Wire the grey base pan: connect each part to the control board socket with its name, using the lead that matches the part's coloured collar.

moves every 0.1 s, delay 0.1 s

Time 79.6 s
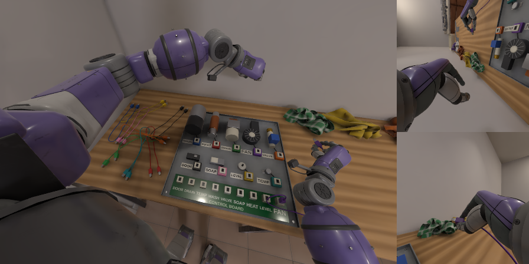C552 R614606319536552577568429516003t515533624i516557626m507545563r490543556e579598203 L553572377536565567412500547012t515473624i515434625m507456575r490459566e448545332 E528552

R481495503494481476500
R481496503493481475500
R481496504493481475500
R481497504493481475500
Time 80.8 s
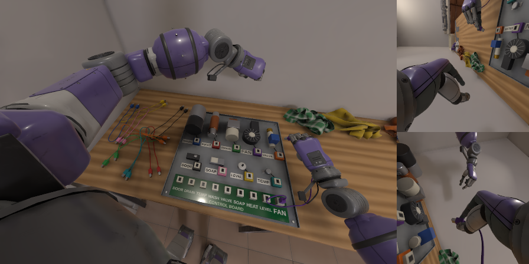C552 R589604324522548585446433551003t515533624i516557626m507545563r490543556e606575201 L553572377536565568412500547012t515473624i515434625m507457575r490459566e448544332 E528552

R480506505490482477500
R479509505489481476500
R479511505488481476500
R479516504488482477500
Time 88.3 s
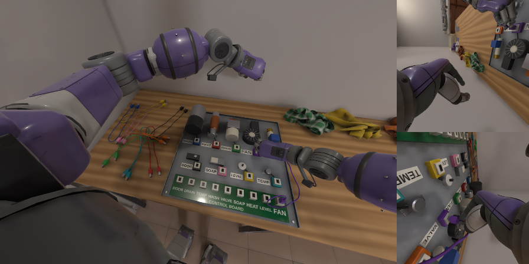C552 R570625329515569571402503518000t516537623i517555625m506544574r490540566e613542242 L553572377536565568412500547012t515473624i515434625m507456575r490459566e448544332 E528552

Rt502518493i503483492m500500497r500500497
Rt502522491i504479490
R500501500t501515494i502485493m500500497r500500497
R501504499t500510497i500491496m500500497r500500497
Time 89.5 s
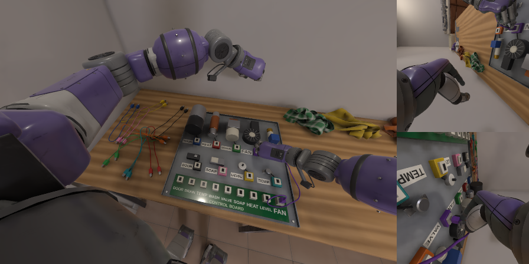C552 R571628329514568572402502518000t513539623i516556625m506544568r490541560e613544242 L554572378536565567412500547012t515473624i515434625m507457575r490459566e448544332 E528552

Rt504512496i503485494r500501498
Ri503486494m500500497r500501498
R503506500t503510497i502488495m500500498
R501499501t503502499i501495498m500500502r500499502
R499494501t502492501i499505500m500497505r500499505
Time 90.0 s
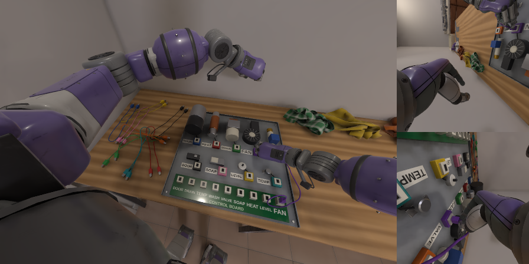C552 R571628328514568572402502518000t513540623i516556625m506544565r490542557e613544242 L554572377536565567412500547012t515473624i515434625m507456575r490459566e448544332 E528552

R499493501t502488501i499510500m500499508r500499505
R499493500t500488501i498511500m500501505r500499506
R498493496m500501504r500499505
R498487492t500497500i500503500r500499503
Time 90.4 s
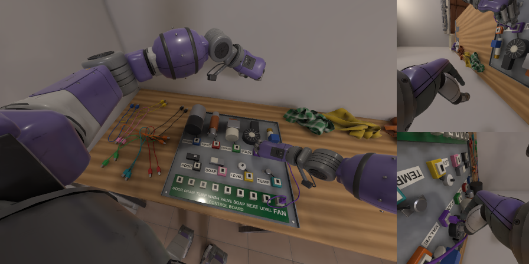C552 R570625328515569571402503518008t515530624i515564625m506543572r490541563e613542241 L553572377536564568412500547012t515473624i515434625m507456575r490459566e448544332 E528552

R498479487m500500502
R497472485 L498497500499500496500
R496470485 L492489501497500487500
R496468487e506480484 L484483502495501478500
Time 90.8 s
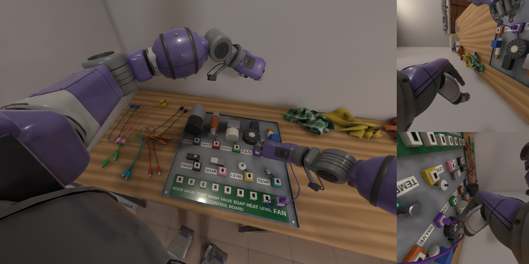C552 R569617324515569571402503518013t515527624i515567625m506543574r490540566e616539235 L553571377537564567412501547012t515473624i515434625m507456575r490459566e447545332 E528552

R497468491500501500500e505479487 L474484503493500472500
R498469495500502500500e504482488 L468489504493499469500
R499471497500502500500e503489489 L463496505493497468500
R500470499501502500500e503489488 L460498506493495468500
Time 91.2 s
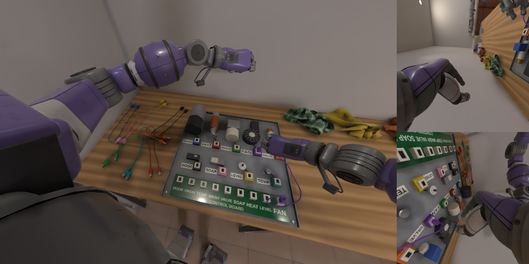C552 R569604320516569571402503520013t515527624i515567625m506544574r490540566e619531228 L545565378559552562419537545012t515473624i515434625m507456575r490459566e433554326 E528552

R500472500501503500500 L456503506492493469500
R500474501 L455505506492491469500
R500476503500502500500 L455507506492490470500
R500478503500503500500 L455510506491489471500e526555446
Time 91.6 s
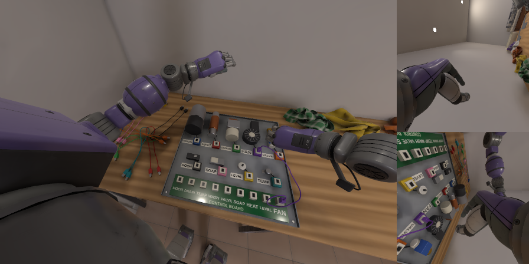C552 R568592320519568571403503523013t515527624i515567625m506544574r490540566e620527224 L528563380571530563440573532012t515473624i515434625m507456575r490459566e429579308 E528552

R500480503 L454511505490487471500e535549446
R501480503501502500500 L453513504489486471500e540540448
R501482503501502500500 L454513504488485473500e541530454
R501482504501503501500 L453514505487484474500e543523458
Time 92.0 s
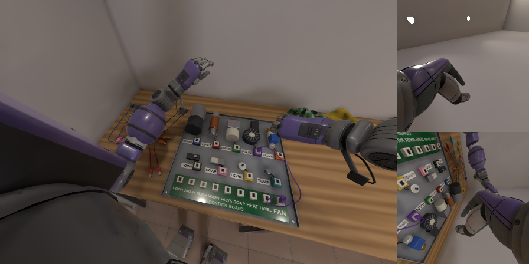C552 R569583321521568570404503526013t515527624i515567625m506544574r490540566e619524223 L509567383568511573471595513012t515473624i515434625m507456575r490459566e440599287 E528552

R501485504e499491500 L453515505486483474500e541516463
R500486503500502500500e499491501 L454516504485483475500
R500487503500502500500 L454515504484482476500
R500489503500502500500 L453517505483482477500
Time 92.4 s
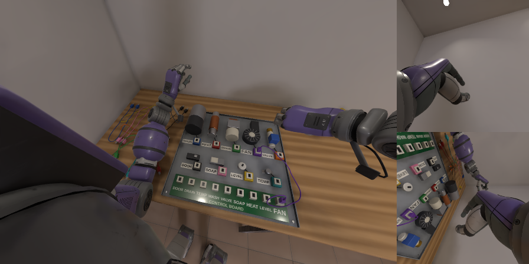C552 R569576322523567570404502529013t515527624i515567625m506544574r490540566e619520223 L489572386552505585506599491012t515473624i515434625m507456575r490459566e455606273 E528552

R501491502501502500500 L454516505483482478500
R500493502 L455518506483482478500
R500495502 L454518506482482478500
R500497501500501500500 L454518506481483479500
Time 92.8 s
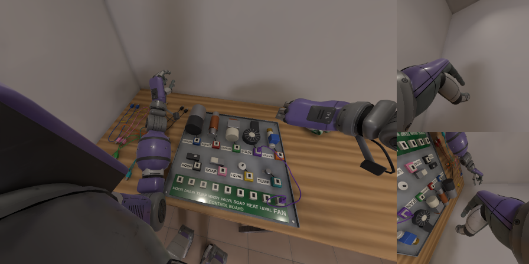C552 R569572323525567570405502532013t515527624i515567625m506544574r490540566e619520223 L468579388532514594541587473012t515473624i515434625m507456575r490459566e466607265 E528552

L453519507480483480500
R500500500 L453521507479483481500e496499511
L452523508479483481500e480500515
L451524509479483481500e465499520
